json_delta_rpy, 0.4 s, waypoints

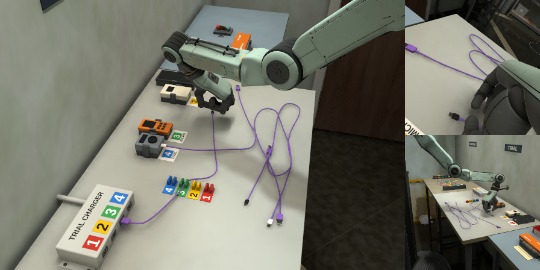R 632 -46 879, 14 -4 -99, -79 -61 -9, 5, tips 22 39 128, 24 74 131, 8 52 89, -13 48 80. Base. Camera -63 764 1620, 53 -58 -62, -73 -68 1

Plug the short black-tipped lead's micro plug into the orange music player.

{"arm": {"position": {"x": 4.0, "y": 0.0, "z": -30.8}, "rotation": {"roll": 0.6, "pitch": 0.6, "yaw": -1.4}, "thumb": {"thumb_x": -0.2, "thumb_y": 0.3, "thumb_z": 0.8}, "index": {"index_x": -0.6, "index_y": 0.3, "index_z": 0.0}, "middle": {"middle_x": 0.0, "middle_y": 0.2, "middle_z": -0.4}, "ring": {"ring_x": 0.0, "ring_y": 0.2, "ring_z": -0.4}}, "base": {"forward": -0.1, "left": 0.0, "turn_left": 0.0}}
